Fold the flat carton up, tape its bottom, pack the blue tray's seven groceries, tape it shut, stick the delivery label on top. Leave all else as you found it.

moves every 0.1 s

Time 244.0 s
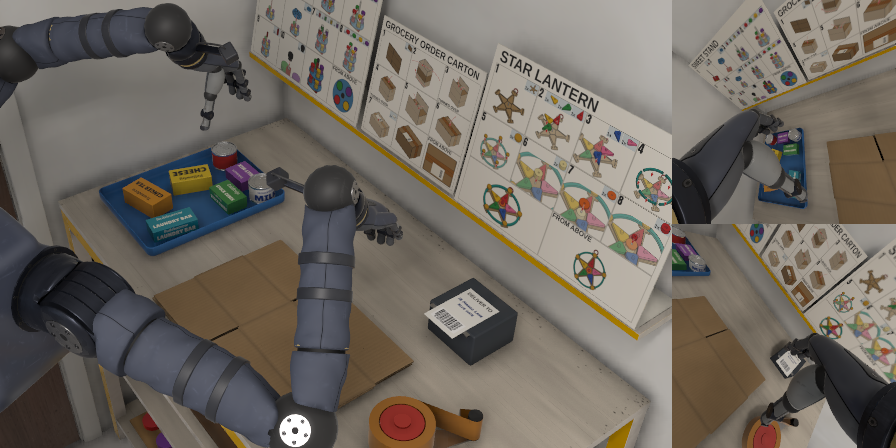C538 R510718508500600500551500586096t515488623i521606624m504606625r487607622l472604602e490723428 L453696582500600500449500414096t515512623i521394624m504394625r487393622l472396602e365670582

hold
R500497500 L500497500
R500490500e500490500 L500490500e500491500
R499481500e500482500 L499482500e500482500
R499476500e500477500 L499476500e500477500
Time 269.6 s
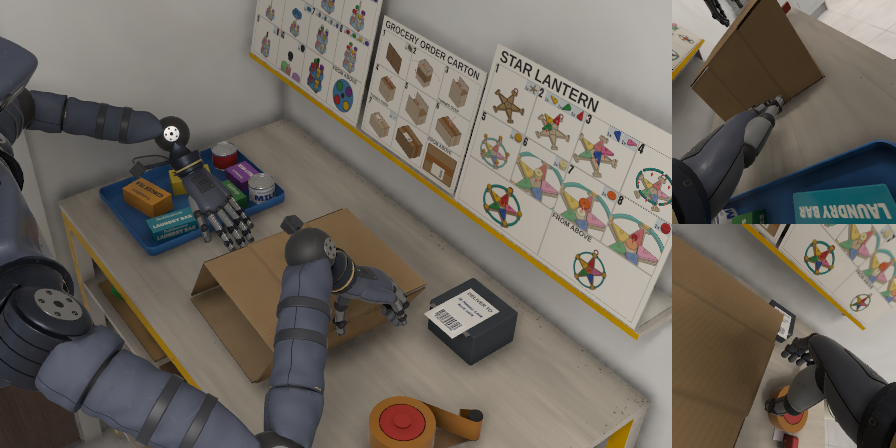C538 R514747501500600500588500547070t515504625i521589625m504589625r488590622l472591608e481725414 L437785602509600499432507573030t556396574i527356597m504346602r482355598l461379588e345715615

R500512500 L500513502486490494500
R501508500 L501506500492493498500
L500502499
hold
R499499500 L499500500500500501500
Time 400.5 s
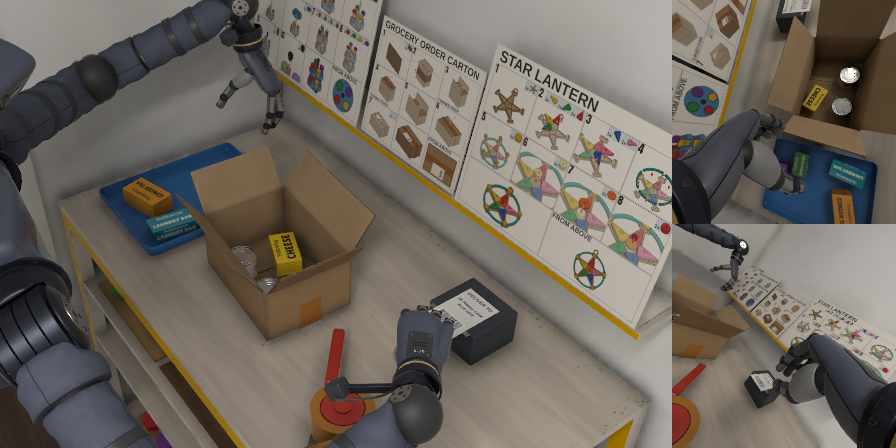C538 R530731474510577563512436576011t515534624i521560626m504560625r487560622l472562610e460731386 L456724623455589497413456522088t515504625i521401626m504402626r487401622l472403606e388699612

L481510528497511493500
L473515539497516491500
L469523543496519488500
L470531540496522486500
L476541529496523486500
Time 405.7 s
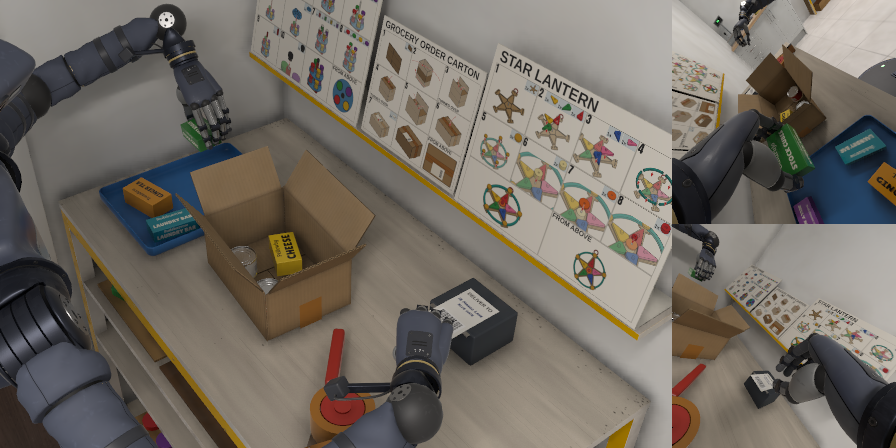C538 R530730475510577563512436576011t515534624i521560626m504560625r487560622l472562610e460731386 L434732623509600502449503586077t515497625i521402627m504408625r487408621l472406607e353711617

L515468456499503498500
L524483447i500505501m500505501l500501500e514501500
L529492444499502500500e522503499
L531496445499502500500
L535498447499501501500m500506500r501503500
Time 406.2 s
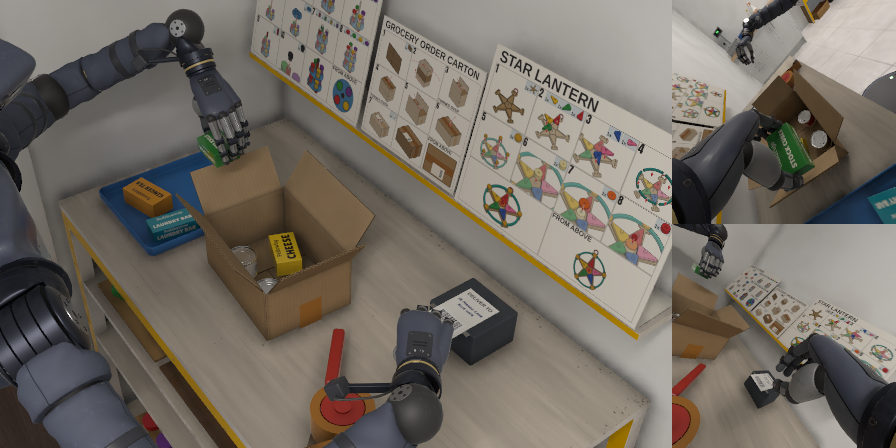C538 R530731475510577563512436576011t515534624i521560626m504560625r487560622l472562610e460731386 L448725595510600501453504588076t516495625i521402627m504407626r487408621l473407607e362711617

L539500449499500501500
L542502452499500502500
L545504455499499503500
L549506459499498504500
L549507463500498504500
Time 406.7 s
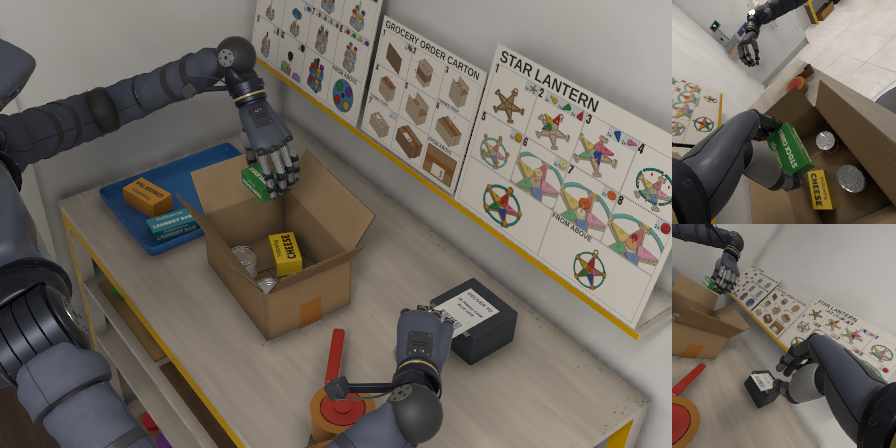C538 R530731475510577563512436576011t515534624i521560626m504560625r487560622l472562610e460731386 L472727570503600500451502587076t516495625i521402627m504407626r488408621l472407607e390714609

L542507471500498503500t499485500
L532505479500498502500
L517502490500499501500
hold
hold
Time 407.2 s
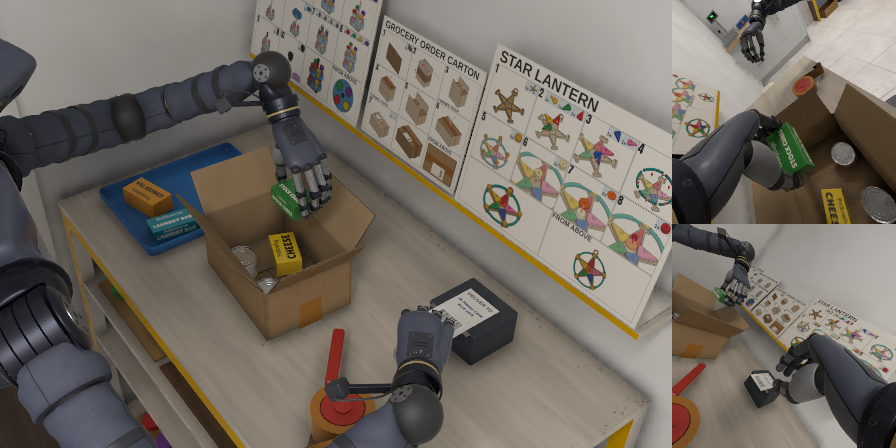C538 R530731474510577563512436576011t515534624i521560626m504560625r487560622l472562610e460731386 L483729563500600500449500586076t516495625i521402627m504407626r488408621l472407607e404712601

hold
L500513500e495504502
L501528500
L500543500
L500552501
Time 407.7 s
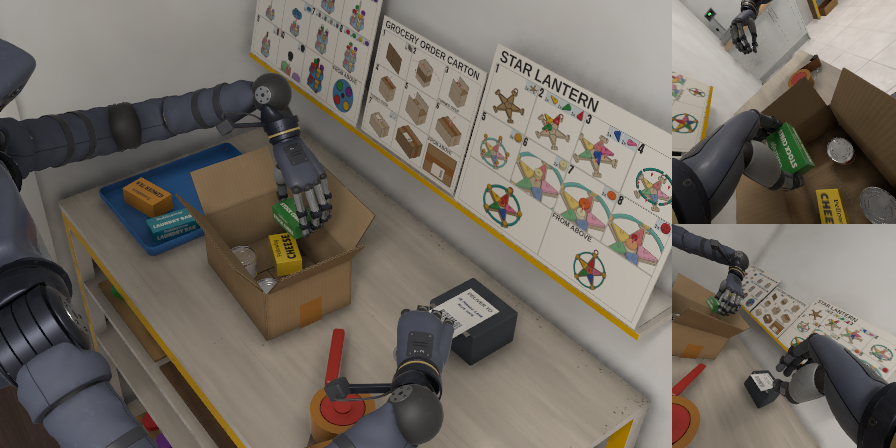C538 R530731474510577563512436576011t515534624i521560626m504560625r487560622l472562610e460731386 L483743563500600500449500586076t516495625i521402627m504407626r488408621l472407607e401717601

L499556501
L499556500
L499557499
L500555499
L500547500
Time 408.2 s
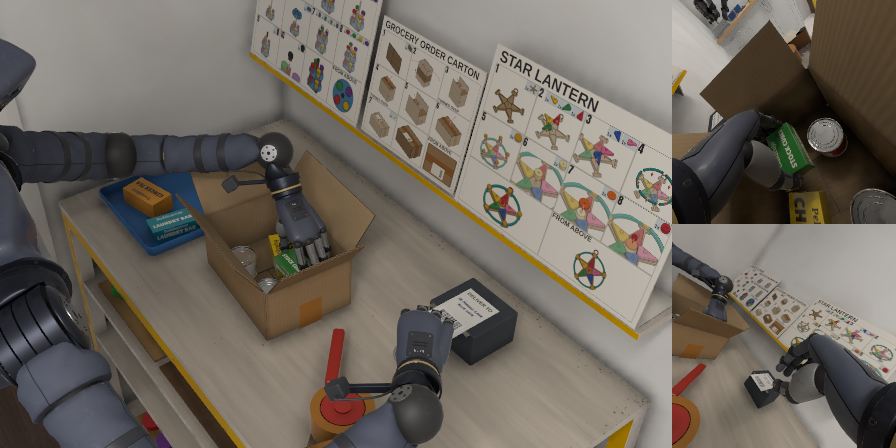C538 R530731475510577563512436576011t515534624i521560626m504560625r487560622l472562610e460731386 L483774563500600500449500586076t516495625i521402627m504407626r488408621l472407607e397731597

L500537500t498485500i501503501m501506500r499503501e497511494
L500524500
L499514500t499489500i500503501m501505500r500502500l500501501
L499507500t500496500i499502500m500502500r501501500l500500501
L500502500t501501500i499501500m499499500r501499499l500499500
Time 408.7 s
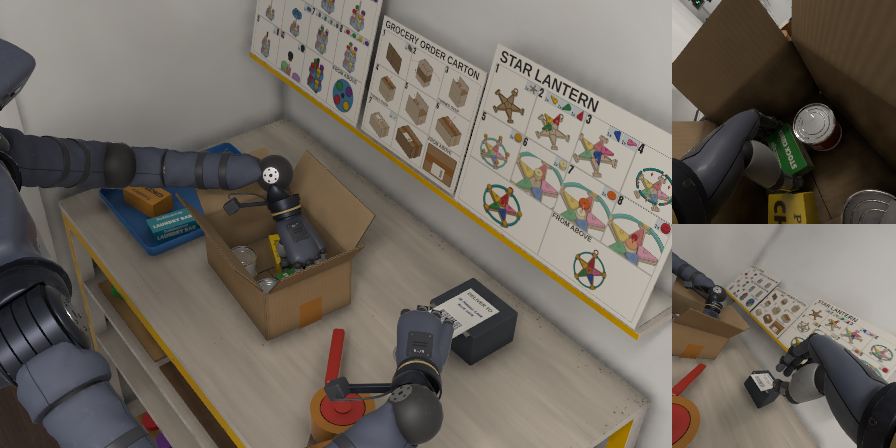C538 R530731474510577563512436576011t515534624i521560626m504560625r487560622l472562610e460731386 L483784563500600500449500586078t515497625i521401626m504407626r487408622l472407608e396735594

Lt501501500i500499500m499497500r500497500l500498499
Lt501500501l500497499
Lr500498500l500497499
Li500498500
hold
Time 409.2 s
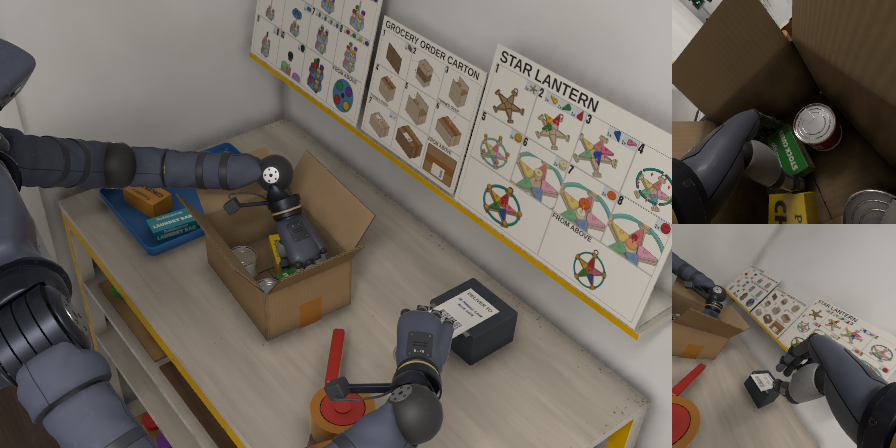C538 R530731474510577563512436576011t515534624i521560626m504560625r487560622l472562610e460731386 L483784563500600500449500586083t516500626i521400626m504404626r487405621l473404607e396735594

Lt500503500i500496499r500498500l500499499
Lt499505499i500501500m500497500r500496500l500497499
Lt499506499i500501500
Lt499504499i500501500
Li500502500
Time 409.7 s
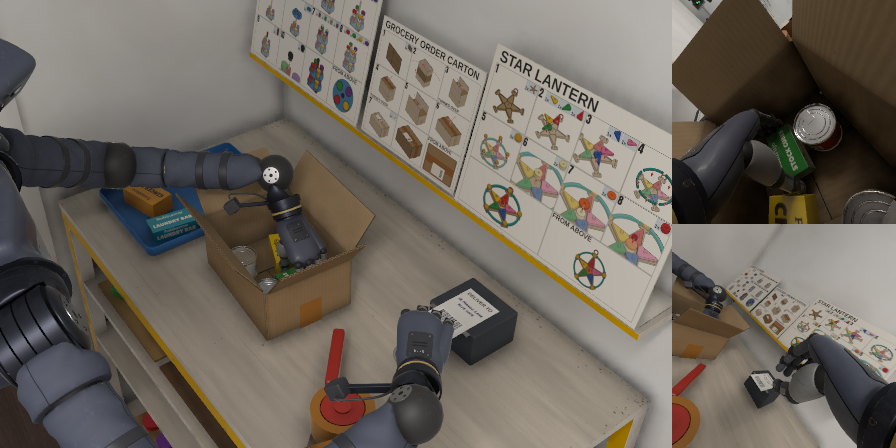C538 R530731474510577563512436576011t515534624i521560626m504560625r487560622l472562610e460731386 L483784563500600500449500586089t515504625i521400626m504402626r487402621l473403606e396735594

L500496500t500502499l499498499
L500486500i500502500
L500472501
L500456501
L499444500
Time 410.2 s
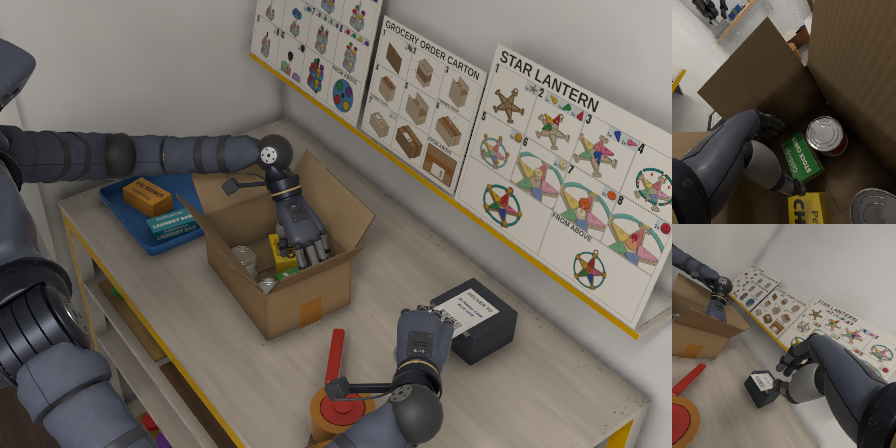C538 R530731475510577563512436576011t515534624i521560626m504560625r487560622l472562610e460731386 L483769563500600500449500586089t515506624i521402626m504402626r487402621l473403606e397731597

L499437500t500499500
L499435501500499501500
L498435504500497502500e509469509
L495440513501494504500t500498501i500501500r500502500l499500500e506465511
L488453531502486510500t500489502i500504501m500502500e499467513
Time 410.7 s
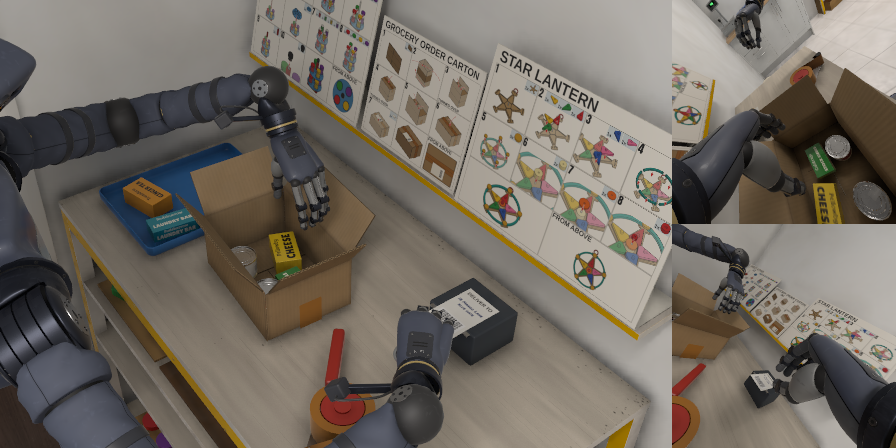C538 R530731474510577563512436576011t515534624i521560626m504560625r487560622l472562610e460731386 L481736567496600501443496582087t515504625i521403626m504401626r487402621l472404607e400716602

L482467547503478515500t500498500i500502500m500503500
L479478556504473517500t500489501i500504501l500499499
L479484558505471518500t501478500i500511501m501505500
L479488556505469518500t500504499i500499499m500500499l500498499
L480490554506468516500
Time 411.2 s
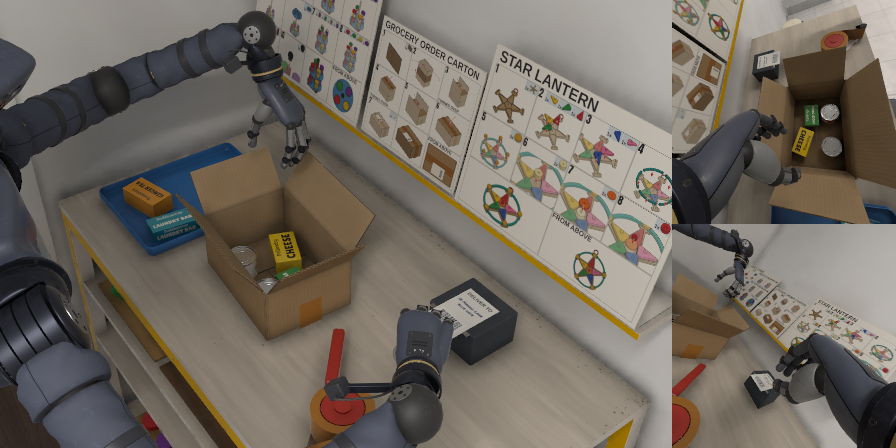C538 R530731475510577563512436576011t515534624i521560626m504560625r487560622l472562610e460731386 L470725594467594499416471547063t516486626i521411627m504406626r487403621l473406608e395703609

L481492551507467514500m500498500
L483494548507467513500
L484496545507467512500t500502500
L485497543508466510500
L486498540510466508500e494488504
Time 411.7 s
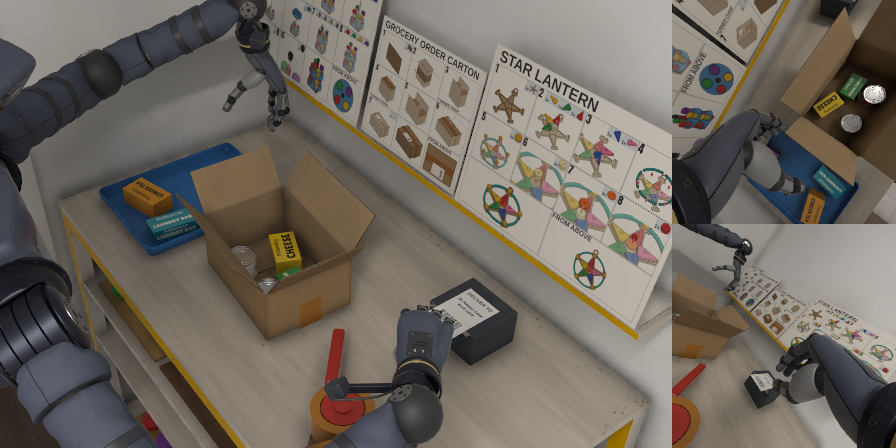C538 R530731475510577563512436576011t515534624i521560626m504560625r487560622l472562610e460731386 L460722621451585481417448480084t515503624i521404625m504404626r487403621l473405607e391695611

L486499538510466507500e494490503
L487500535511466505500e495493503
L488501533511466504500e495493503
L489502531511466503500
L491503528512466502500
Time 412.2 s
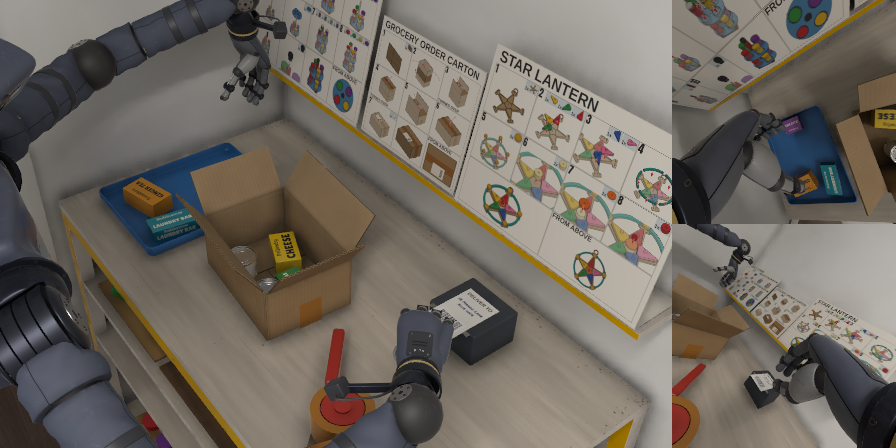C538 R530731475510577563512436576011t515534624i521560626m504560625r487560622l472562610e460731386 L454722639461586468454452426083t515503625i521404625m504404626r487403621l473405607e388691613

L491505525513466501500
L492506523514467499500
L493507520515467498500
L494509517515467497500
L496511514515467496500
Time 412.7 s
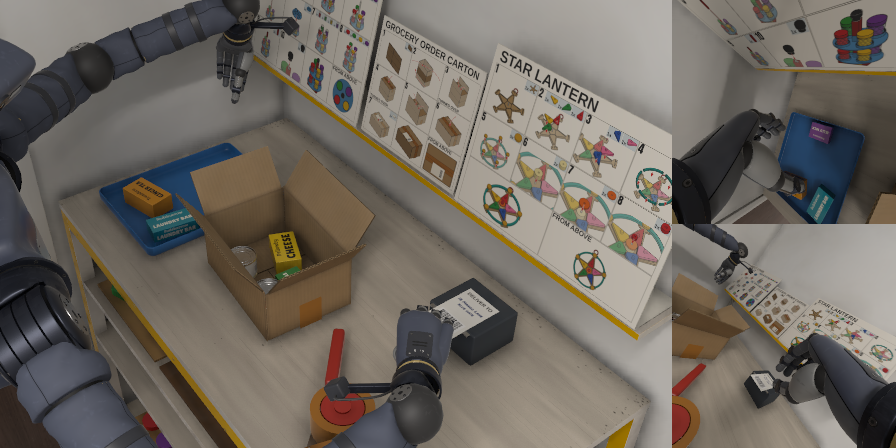C538 R530731475510577563512436576011t515534624i521560626m504560625r487560622l472562610e460731386 L451727651483595474509476403083t515503625i521404625m504404626r487403621l473405607e387693613

L498514511516468496500
L500518509517468495500e504509498
L500528507516470495500
L499544508513476496500
L498559508509483497500
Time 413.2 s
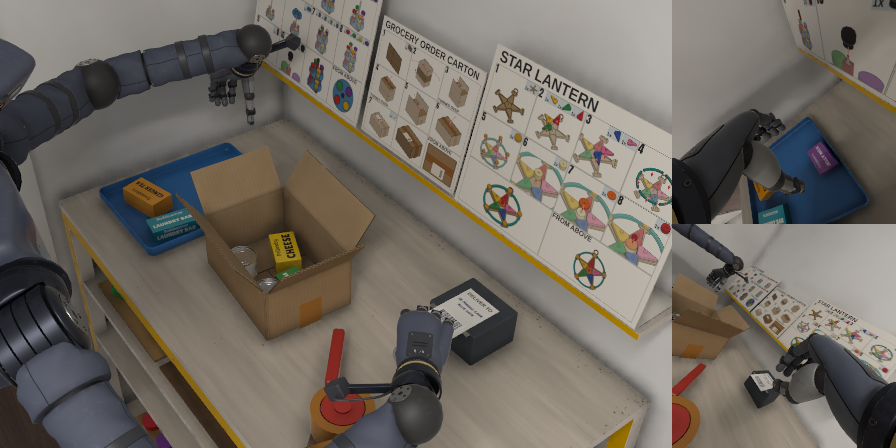C538 R530731474510577563512436576011t515534624i521560626m504560625r487560622l472562610e460731386 L451744656499600497556498417083t515503625i521404625m504404626r487403621l473405607e389701612

L498565508505491498500
L498562507
L498550504e505518495
L499535502500500500500
L499517501
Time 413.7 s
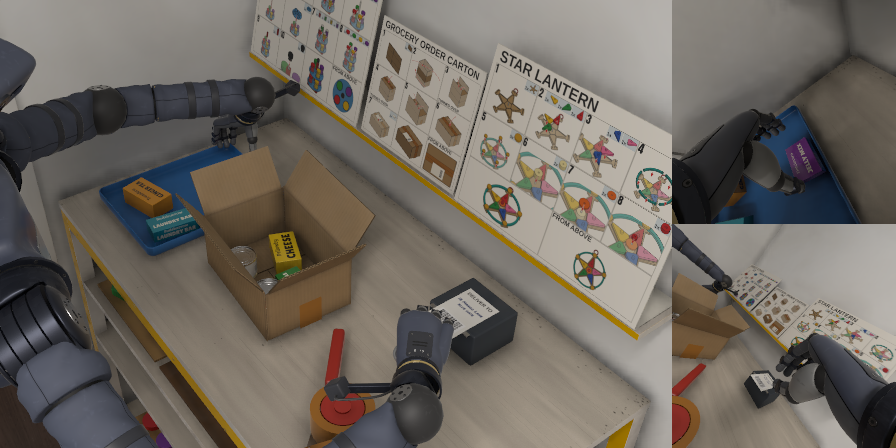C538 R530731475510577563512436576011t515534624i521560626m504560625r487560622l472562610e460731386 L450770659500600500560500420083t515503625i521404625m504404626r487403621l473405607e390713609

hold
hold
hold
L503515498
L505530497
L503533497
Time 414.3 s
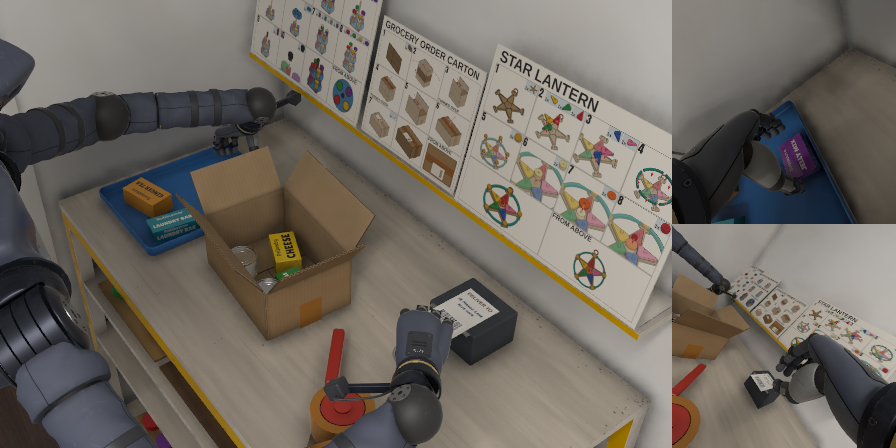C538 R530730474510577563512436576011t515534624i521560626m504560625r487560622l472562610e460731386 L451777659500600500560500420083t515503625i521404625m504404626r487403621l473405607e393716606

L501526499
L500515499
hold
hold
Lt500496500i500505500m500504500r500505500l500505502
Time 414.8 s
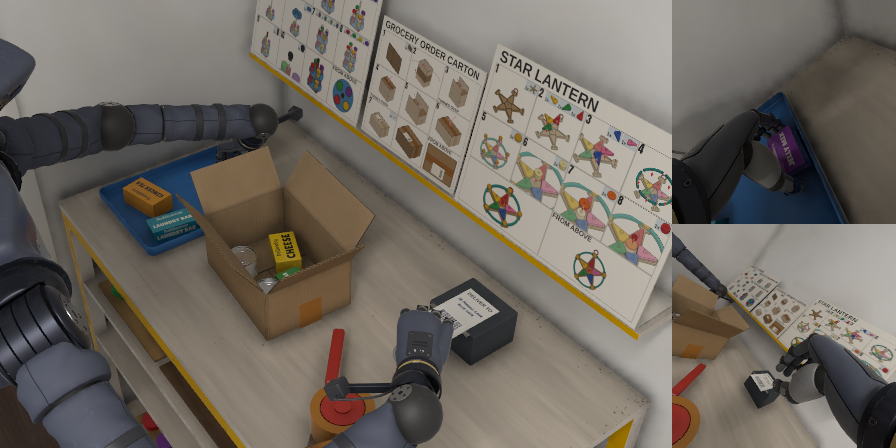C538 R530731474510577563512436576011t515534624i521560626m504560625r487560622l472562610e460731386 L451784658500600500560500420083t515503625i521404625m504404626r487403621l473405607e394719604

Li500506500m500505500l500506502
Lt500496500i500506500r500506500
Lt500496500i500506500m500505500r500505500l500505501
Lt500496500i500506500m500505500r500505500l500505500
Lt500496500i500506500m500505500r500505500
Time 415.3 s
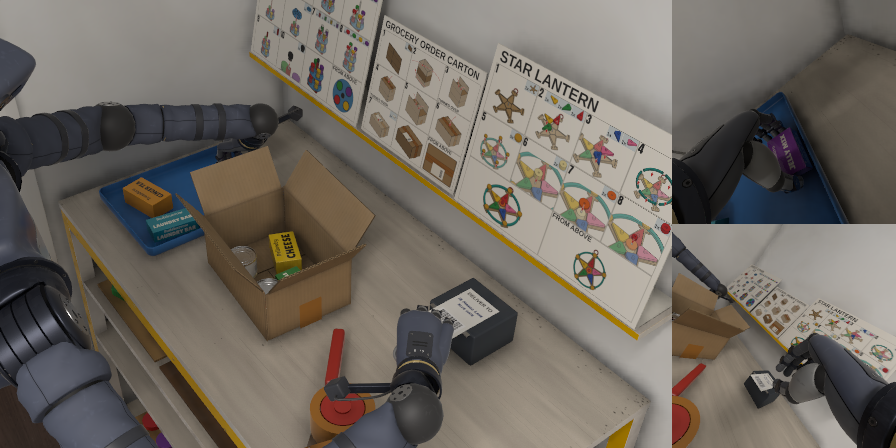C538 R530731475510577563512436576011t515534624i521560626m504560625r487560622l472562610e460731386 L451784658500600500560500420070t515497625i521413625m504411626r488411621l473414610e394719604

Lt500496500i500501500m500505500r500505500l499504500
Lt500501500m500505500r500505500l499504500
Lt499499500i500502500m500500499r500501500l500501500
Lt499491500i500505500m500501499r500501500
Lt500483500i500508500m500501499r500501500
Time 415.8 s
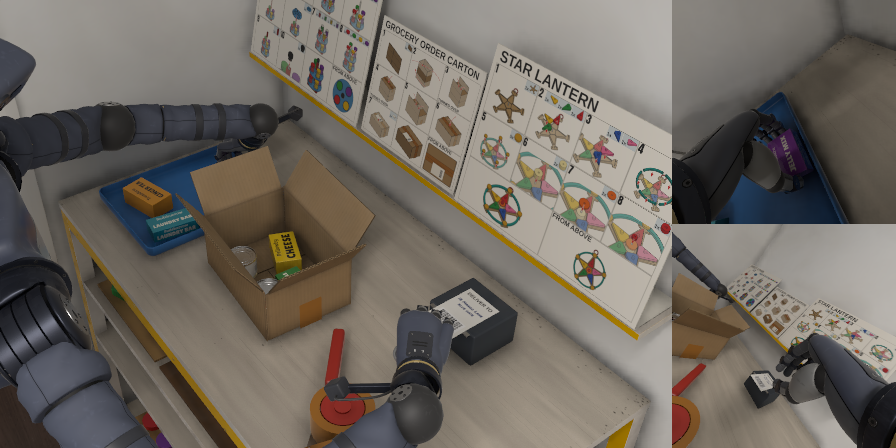C538 R530731475510577563512436576011t515534624i521560626m504560625r487560622l472562610e460731386 L451784658500600500560500420068t515497624i521415625m504414625r487415621l473418609e394719604

Lt501480499i500509500m500504500
Li500510500
Lt500482499i499512500m500506500r500503500l500501500
hold
hold
L500485500
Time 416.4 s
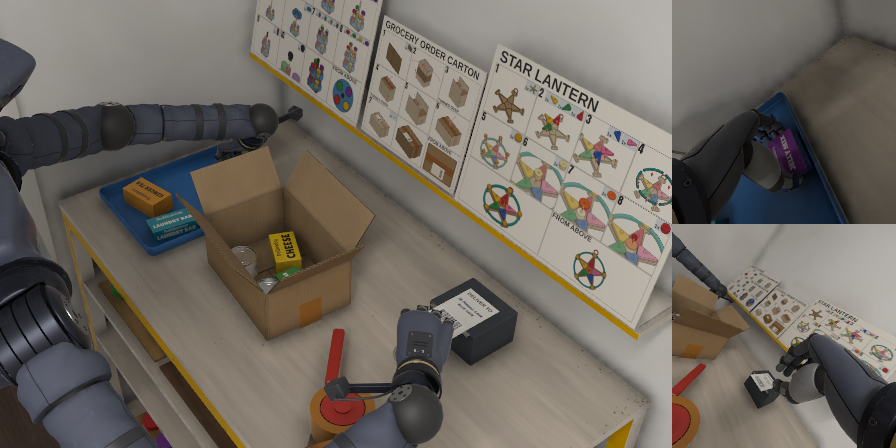C538 R530731475510577563512436576011t515534624i521560626m504560625r487560622l472562610e460731386 L451784658500600500560500420064t516494624i521415626m504415625r487414622l473419609e394719604

L499468499499501500500
L495452496495509500500e477479519
L491445492491519502500e468474522
L487446489487527503500
L486452486484532503500
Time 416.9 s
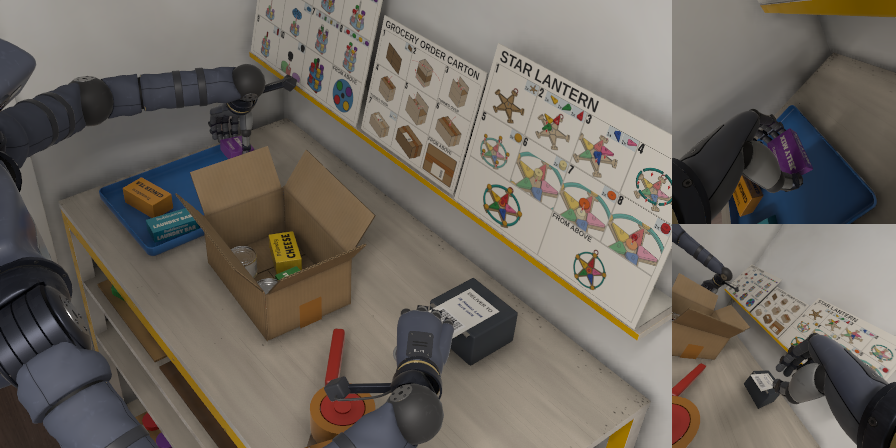C538 R530731475510577563512436576011t515534624i521560626m504560625r487560622l472562610e460731386 L449763656497600491544493410064t516494624i521415626m504415625r487415622l473419609e382709613

L487455486484533503500
L488456486484534502500
L490456486485534502500
L492458486487534502500
L497464484488535501500
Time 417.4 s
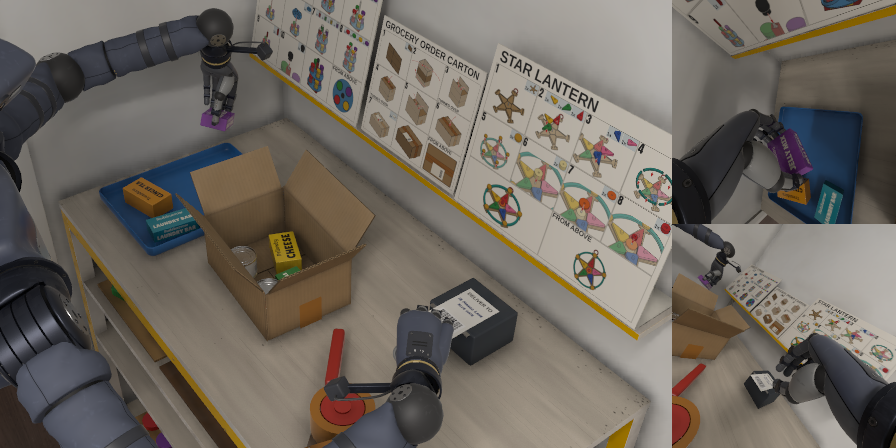C538 R530731475510577563512436576011t515534624i521560626m504560625r487560622l472562610e460731386 L441736646478593470480465408064t516494624i521415626m504415625r487415622l473419609e370700618

L501471480489536499500e497488502
L505479474490536498500e496491501
L507485469491535497500
L509491464492535497500
L512494461492536496500
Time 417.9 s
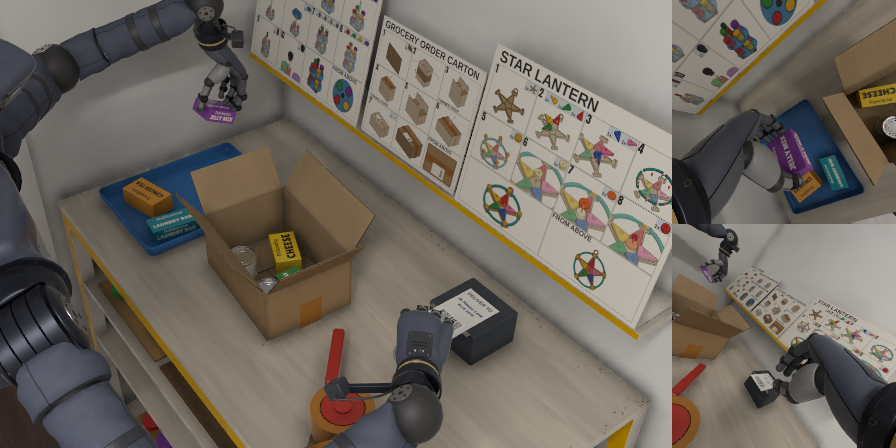C538 R530731475510577563512436576011t515534624i521560626m504560625r487560622l472562610e460731386 L443726632461589475428454448064t516494624i521415626m504415625r487415622l473419609e369696618

L513497460492536495500
L514498460493535495500
L515498460494535493500t498482499i500511499r501503500
L517498461494535492500
L519500461494535491500
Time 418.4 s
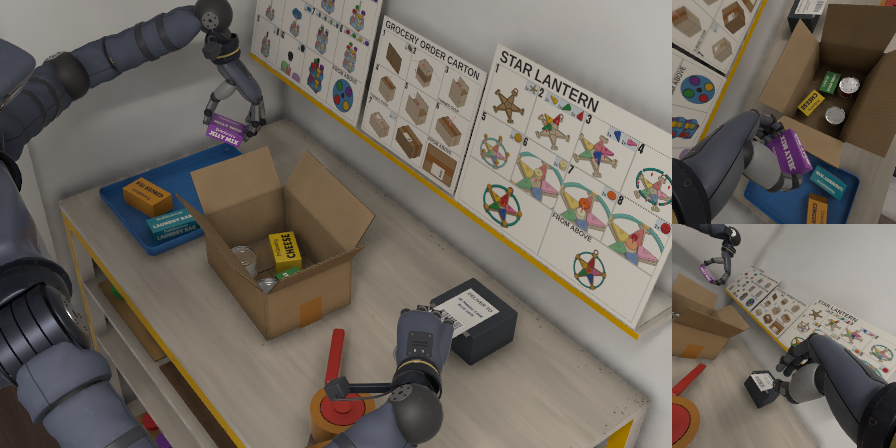C538 R530731475510577563512436576011t515534624i521560626m504560625r487560622l472562610e460731386 L451725611460591491409461511064t515494624i521416626m504415625r488414622l473419609e375700617

L521501462494534489500
L524503463495533487500e516508494
L527503464495533485500
L530505464495532484500t501482499r500503500
L532507466495531483500
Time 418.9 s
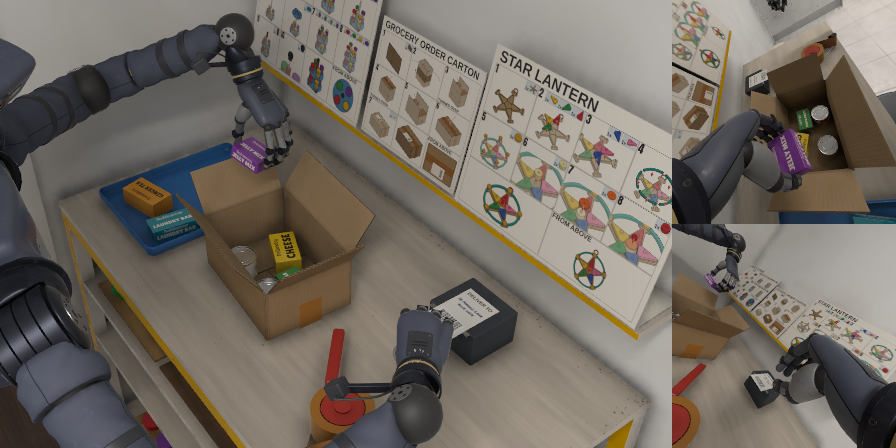C538 R530730475510577563512436576011t515534624i521560626m504560625r487560622l472562610e460731386 L466726591482598502428486568064t514494624i521416625m504415625r488414622l473419609e386705612

L528507473496526485500
L521505480498519488500
L511502489499510493500
hold
hold
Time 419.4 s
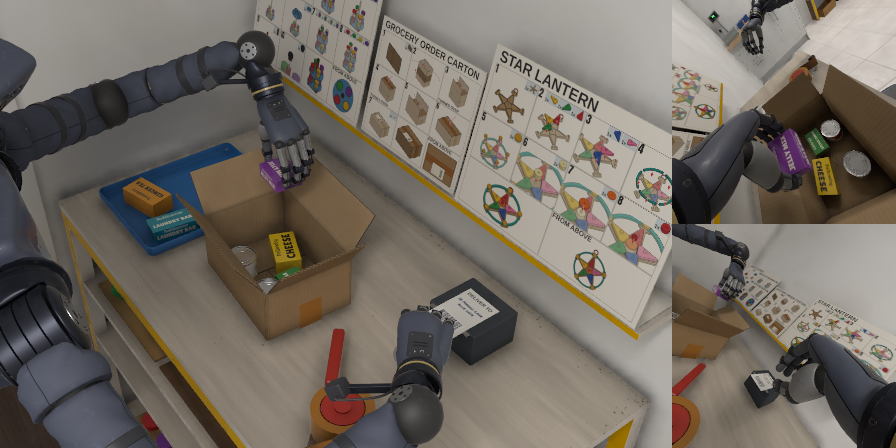C538 R530731474510577563512436576011t515534624i521560626m504560625r487560622l472562610e460731386 L476729581500600500450500586064t515495624i521416625m504415625r487415622l473419609e394709608

hold
hold
hold
L499514500
L498530500
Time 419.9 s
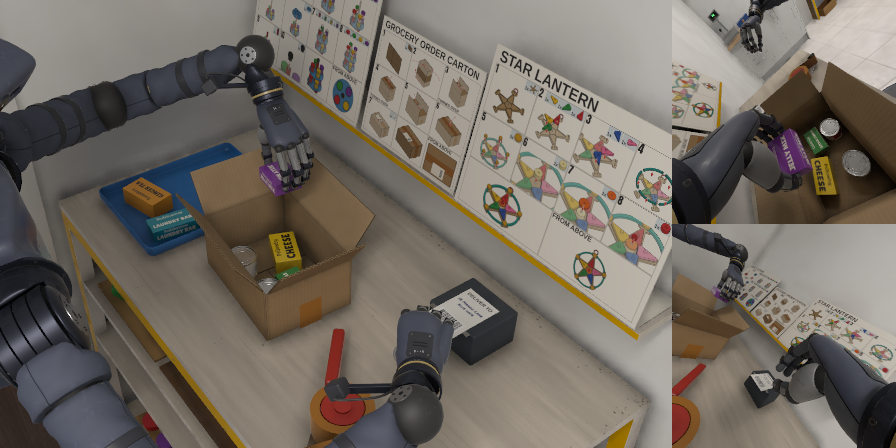C538 R530731474510577563512436576011t515534624i521560626m504560625r487560622l472562610e460731386 L475733581500600500449500586064t515495624i521416625m504415625r487415622l473419609e393710608

L498546500
L499555500e490521498
L500561499
L500559499t502481499
L499552500
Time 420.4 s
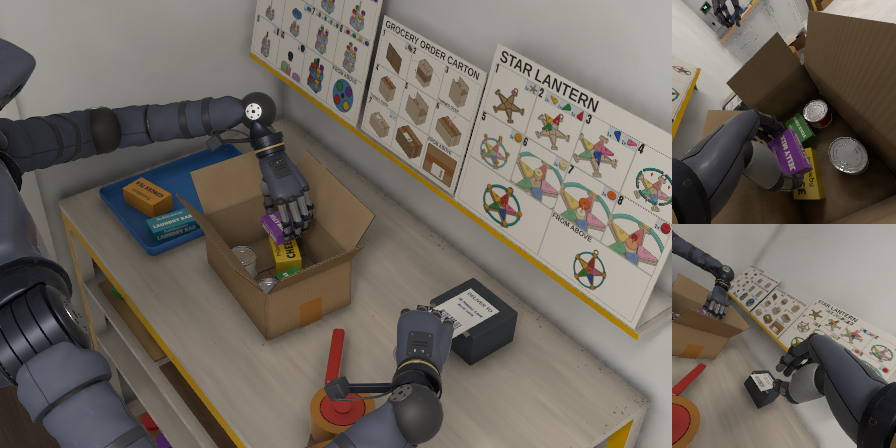C538 R530731475510577563512436576011t515534624i521560626m504560625r487560622l472562610e460731386 L475763581500600500449500586064t516495624i521416625m504415625r487415622l473419609e388723606

L500542500
L500529500
L499517500t500486500i500508500m500503500r500502500
L500506500t500495500i500503500m500501500r500501500
L500501499t500501500i500499500m500499500r500499500l500499500
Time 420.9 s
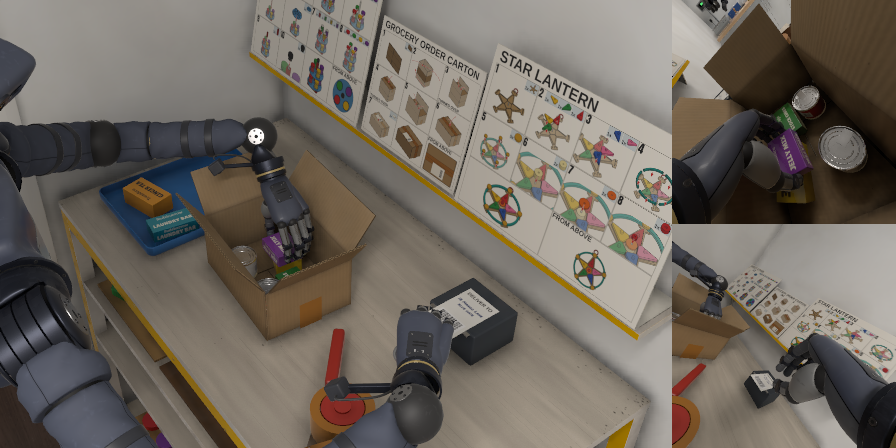C538 R530731474510577563512436576011t515534624i521560626m504560625r487560622l472562610e460731386 L475774581500600500449500586066t516496624i521415626m504415626r487415622l473419609e387728603

Lt500502500i500498500m500498500r500498500l500497500
Lt500503500i500497500m500496500r500496500
Lt500503500i500496500m500495500r500495500l500495500
Lt500504500i500494500m500494500r500493500l500492499
Lt499501500l500493499
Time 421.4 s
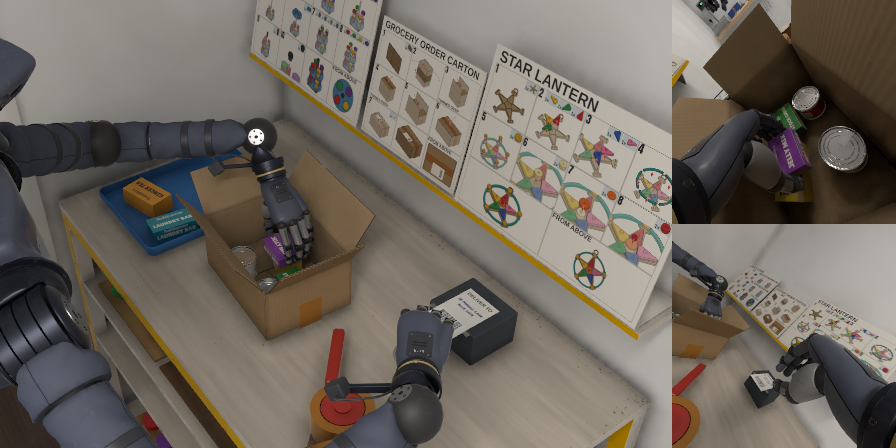C538 R530731474510577563512436576011t515534624i521560626m504560625r487560622l472562610e460731386 L475774581500600500449500586077t516501624i521409626m504408626r487408622l473410609e387728603

hold
Ll500496499
Li500499500
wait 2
L500488500
L500475500
L500458501
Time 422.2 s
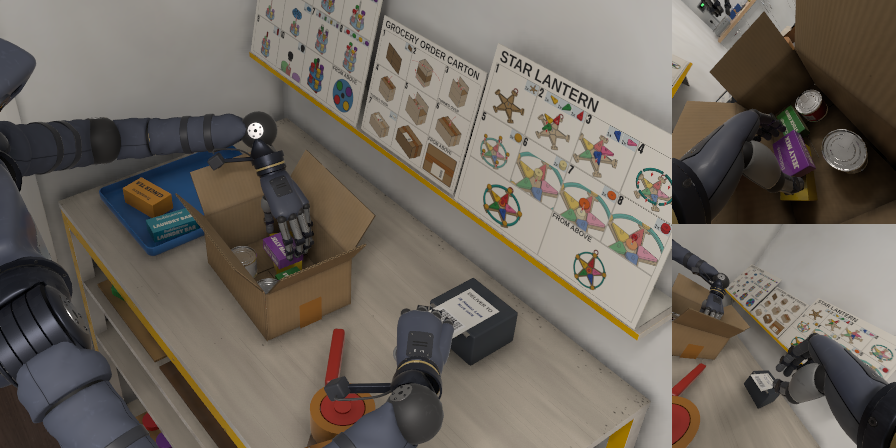C538 R530731475510577563512436576011t515534624i521560626m504560625r487560622l472562610e460731386 L475769581500600500449500586078t515500624i521407626m504407626r487406622l473407608e388727604

L500445501e504477509
L501437501e507471509
L499436503500497500500t500496500i500503500m500504500r500504500l499502501
L492441515500488500500t500495500i500504500m500505500r500505500
L484449527499478501500i500504500
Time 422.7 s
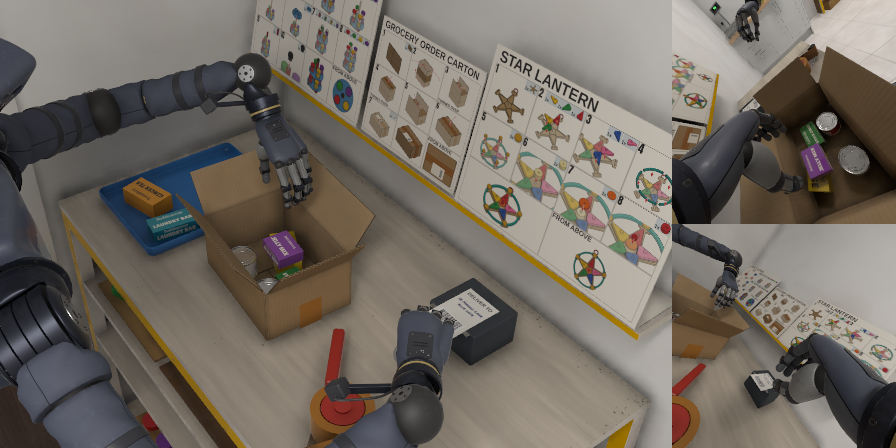C538 R530731474510577563512436576011t515534624i521560626m504560625r487560622l472562610e460731386 L474738584501600501443500582073t515497624i521409626m504410626r487409622l473408608e388713609

L478462536499470500500t500495500m500501500
L474474541500466500500t500485500i500507500m500503499
L470483542500464500500t499500500i500501500m500500499
L468487540500463500500t500503500
L463492536500463500500e445485508
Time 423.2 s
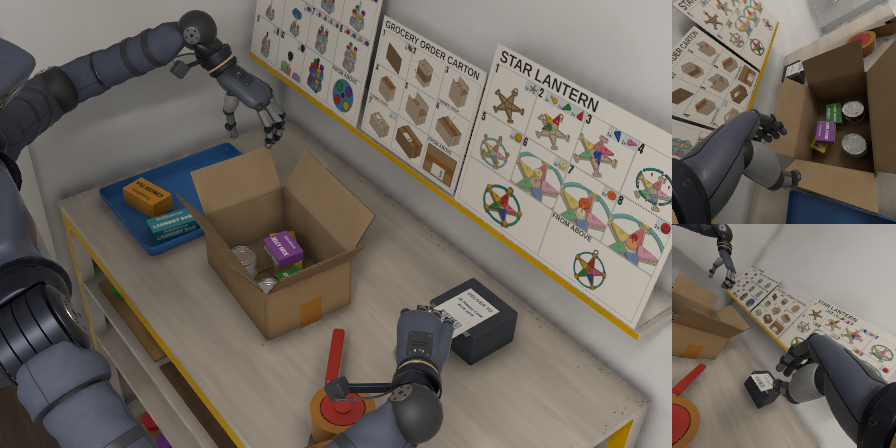C538 R530731475510577563512436576011t515534624i521560626m504560625r487560622l472562610e460731386 L460723605500600500405500532064t515491625i521413626m504412625r487411622l472409609e365707617

L457497533500463500500m500499501e443484504
L451503531499464500500
L446508528499464500500t500501500
L443512524500464500500
L441516520500466501500
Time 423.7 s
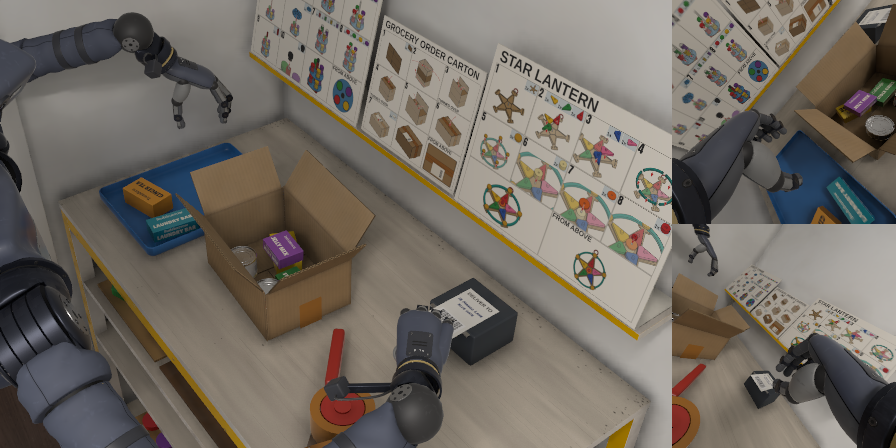C538 R530731475510577563512436576011t515534624i521560626m504560625r487560622l472562610e460731386 L433726622501600500406501465068t515494624i521412626m504411626r487411622l472409609e331697615

L441522519500468501500
L444528518500470500500
L454539515499475500500
L465550512499482500500
L478559509500490500500
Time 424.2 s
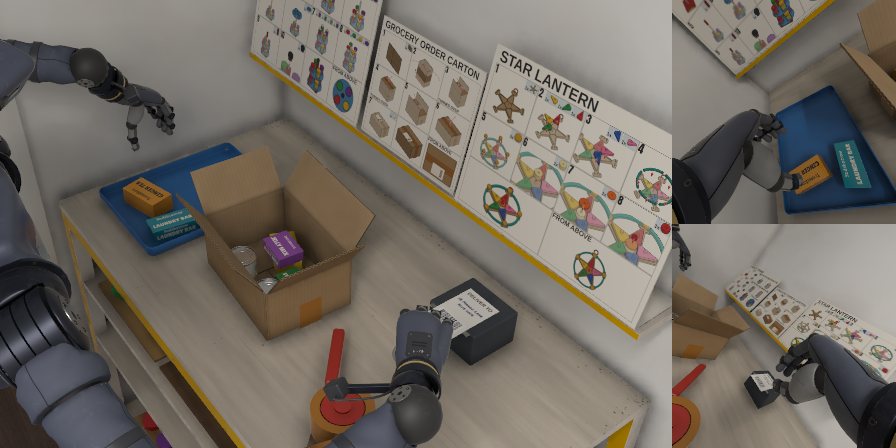C538 R530730474510577563512436576011t515534624i521560626m504560625r487560622l472562610e460731386 L406744630501600500434500425068t515495624i521412626m504411626r487411622l472409609e310681605

L488562507
L494553504
L496540502
L498521501
L500506500
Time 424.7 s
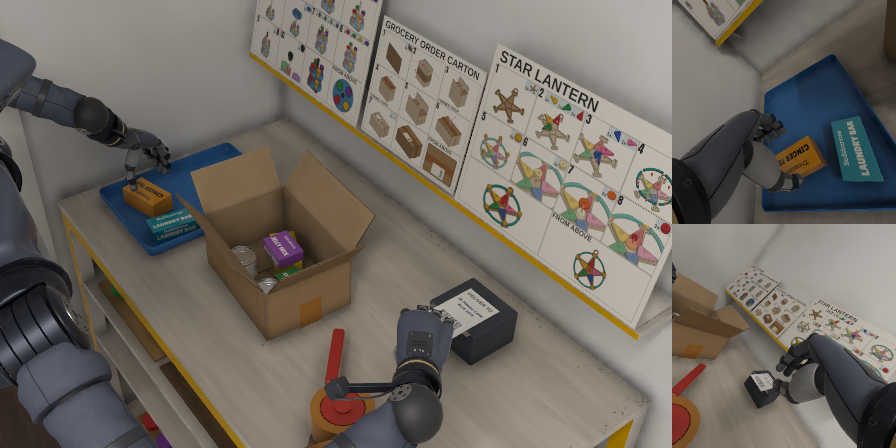C538 R530731475510577563512436576011t515534624i521560626m504560625r487560622l472562610e460731386 L402769632501600500436500423068t515495624i521412626m504411626r487411622l472409609e313685607

hold
hold
L499515500
L499531500
L499534499
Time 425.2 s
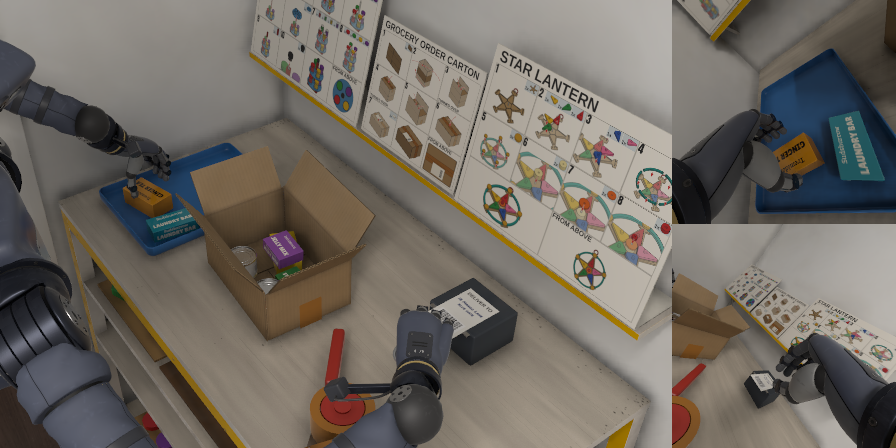C538 R530731474510577563512436576011t515534624i521560626m504560625r487560622l472562610e460731386 L402775632500600500436500423068t515495624i521412626m504411626r487411622l472409609e315688608

L500526500
L500515500500500501500
hold
hold
Lt500496500i500503500m500504500r500504500l500504501
